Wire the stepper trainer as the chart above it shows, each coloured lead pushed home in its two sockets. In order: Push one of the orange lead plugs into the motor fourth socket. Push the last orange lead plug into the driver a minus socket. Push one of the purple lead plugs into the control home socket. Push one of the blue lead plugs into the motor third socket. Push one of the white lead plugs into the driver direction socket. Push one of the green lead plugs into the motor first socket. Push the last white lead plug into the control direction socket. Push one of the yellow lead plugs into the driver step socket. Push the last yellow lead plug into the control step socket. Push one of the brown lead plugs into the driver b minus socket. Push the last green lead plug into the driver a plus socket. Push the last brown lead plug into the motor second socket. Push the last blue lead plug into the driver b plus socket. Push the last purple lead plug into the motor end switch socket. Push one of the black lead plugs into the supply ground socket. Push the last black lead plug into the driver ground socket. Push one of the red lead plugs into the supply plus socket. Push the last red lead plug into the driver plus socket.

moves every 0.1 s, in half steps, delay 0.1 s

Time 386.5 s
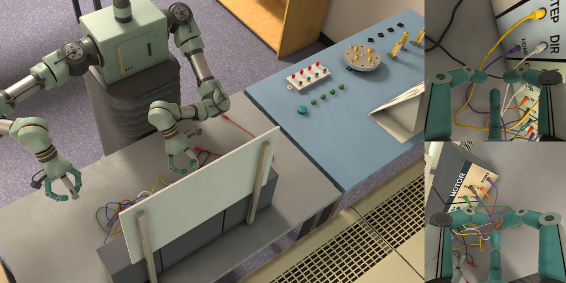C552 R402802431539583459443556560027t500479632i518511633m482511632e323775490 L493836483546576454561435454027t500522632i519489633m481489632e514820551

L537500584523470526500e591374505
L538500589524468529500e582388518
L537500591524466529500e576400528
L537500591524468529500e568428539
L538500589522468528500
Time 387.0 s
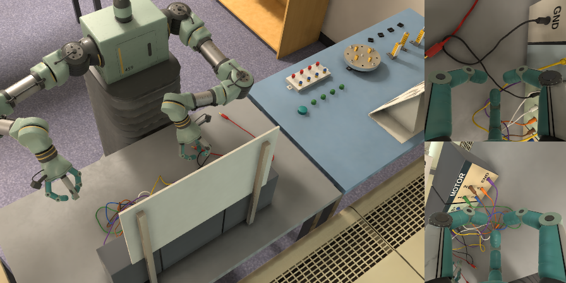C552 R402802431539583459443556560027t500479632i518511633m482511632e323775491 L500837501538590477581456461027t500522632i519489633m481489632e534794553

L538502589522468528500
L539502588522468528500
L539502588522468528500
L536502588522468528500
L538502589522468528500
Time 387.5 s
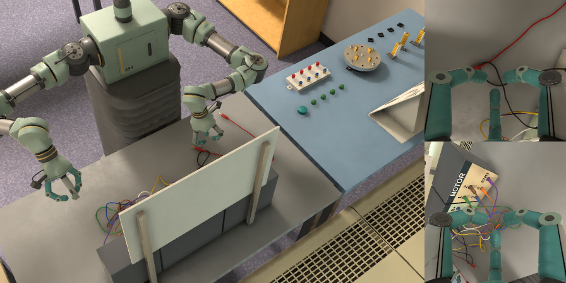C552 R402802431539583459443556560027t500479632i518511633m482511632e323775491 L508838521521598500595480477027t500522632i519489633m481489632e548786565

L538502589523468526500e544506577
L538502589522470525500
L538504592522470525500
L540504591521470526500
L538504592522470528500
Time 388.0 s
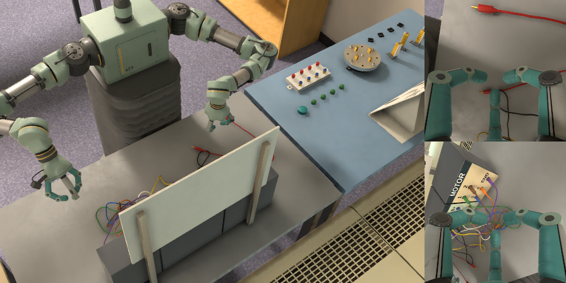C552 R402802431538583459443556560027t500479632i518511633m482511632e323776491 L517839543496598520600504502027t500522632i519489633m481489632e560787589

L540504593522470528500
L540506593523470526500
L540512593523470526500
L538522589523470526500
L534540574521472526500
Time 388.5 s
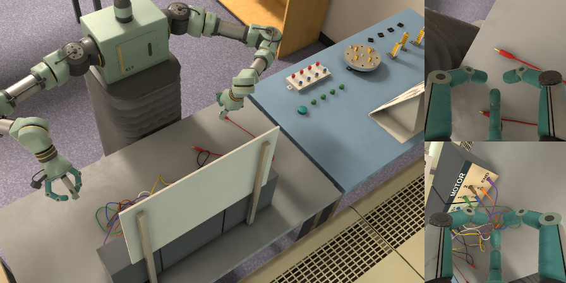C552 R402802431539583459443556560027t500479632i518511633m482511632e323776491 L524841562473591532595520525027t500522632i519489633m481489632e565787607

L525556556517474524500
L514562532513482516500
L505554513509490508500e491540506
L499532504
L499512502
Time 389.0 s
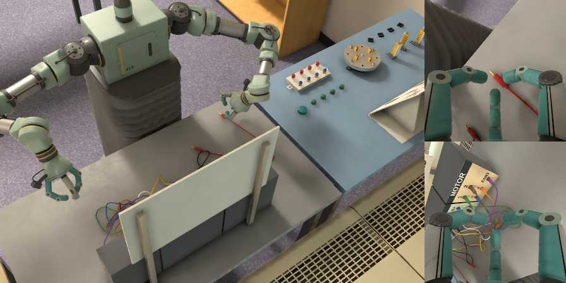C552 R403802431538583459443556560027t500479632i518511633m482511632e323776490 L528852571455582536586529541027t500522632i519489633m481489632e564793619

hold
hold
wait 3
L500498500
hold
hold
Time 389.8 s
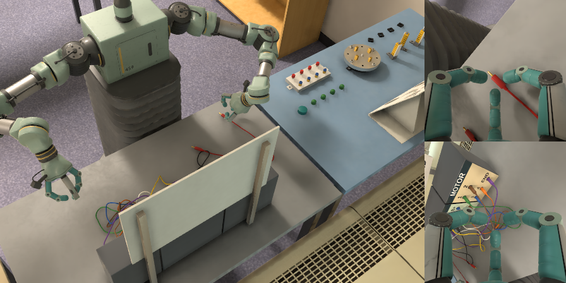C552 R403802431538583459443556560027t500479632i518511633m482511632e323775491 L528853571455582536586529541027t500522632i519489633m481489632e564795619

L499498502
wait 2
L489506495
L480514491
L478526490
L483532493
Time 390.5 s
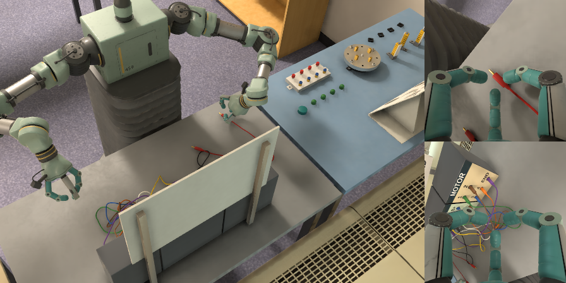C552 R402802431538583459443556560027t500479632i518511633m482511632e323775491 L526855570455582536586529541027t500522632i519489633m481489632e563796618

L491530496
L496524499
hold
L501504503
L501502503t500496501i496502500m503502500
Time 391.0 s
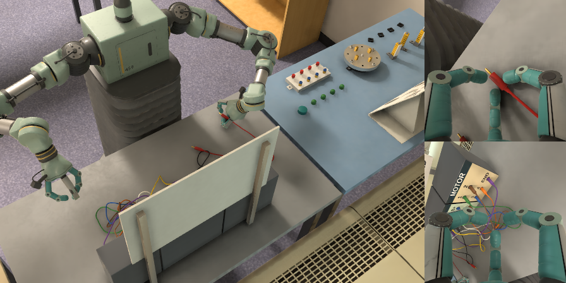C552 R402802431539583459443556560027t500479632i518511633m482511632e323775491 L524860568455582536586529542027t500521632i519489633m481489632e562800616

Lt500496501m504503500
Lt500496500i496503500
Lt500496500i496503500m504502500
Lt500496500i496503500m504502500
Lt500496500i495502500m504502500
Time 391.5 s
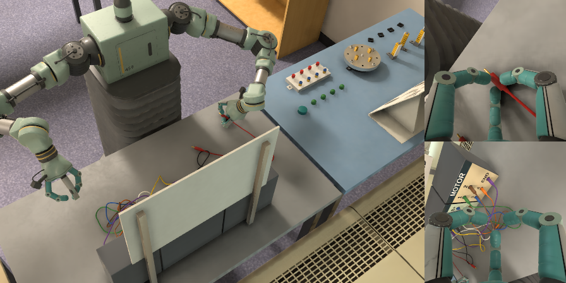C552 R403802431538583459443556560027t500479632i518511633m482511632e323775491 L524861568456582536586528541015t500516632i514493633m486492633e562800616

Lt500501500i498501500m500501500
Lt500499498i497502497m503502497
Lt500498498i496503497m504503497
Lt500497498m505503497
Lt500496498
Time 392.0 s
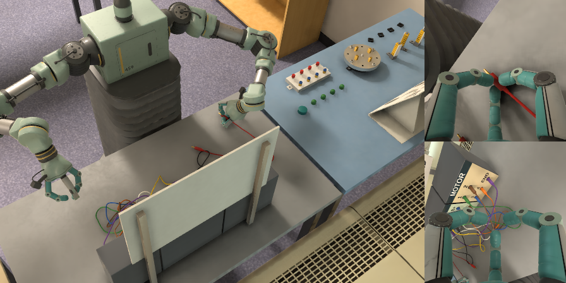C552 R402802431538583459443556560027t500479632i518511633m482511632e323775491 L524861568455582536586529541011t500515632i510495631m488492632e562800616

Li497501499m506504496
Lt500495497m506505495
L499494502
L499486502
L499478502i499501500m506506495
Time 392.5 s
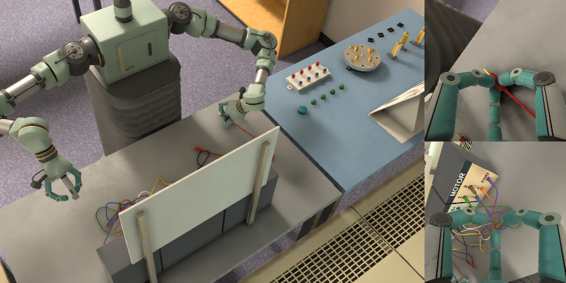C552 R402802431538583459443556560027t500479632i518511633m482511632e323775491 L524860568455582536586529541009t500514632i508495630m488492632e562800616

L501474503
L499478504
hold
Li500500501m505507495
hold
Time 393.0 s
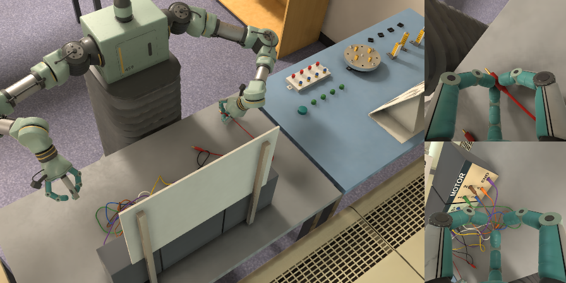C552 R402802431538583459443556560027t500479632i518511633m482511632e323775491 L524856569455582536586529541009t500514632i508496630m489492632e563798616

hold
hold
L500480500500496500500
L500460500500490500500t500494496i499501500m506508494
L503450495500476500500
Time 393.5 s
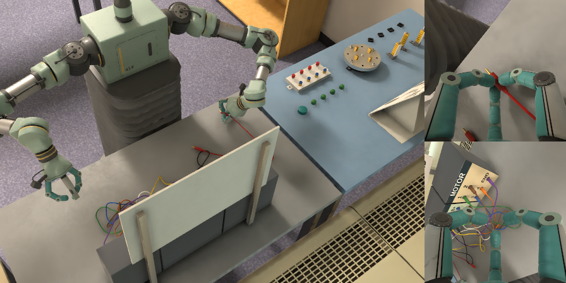C552 R403802431538583459443556560027t500479632i518511633m482511632e323775491 L524854568454582535585529544009t500514632i509496631m489493632e563796617

L504452488501464503500
L505458479501456503500t500493495
L507462473501456503500m506508494
L507466468501454503500
L508468467501454503500
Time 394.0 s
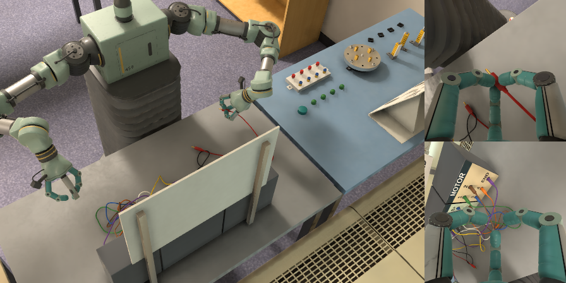C552 R402802431538583459443556560027t500479632i518511633m482511632e323775491 L525845564446581522570529565009t500514632i509496631m489493632e564792621

L507472466501454503500
L507474466501454503500
L505474465499454504500
L506476463499454504500
L505478462499454502500t500492494m505509494
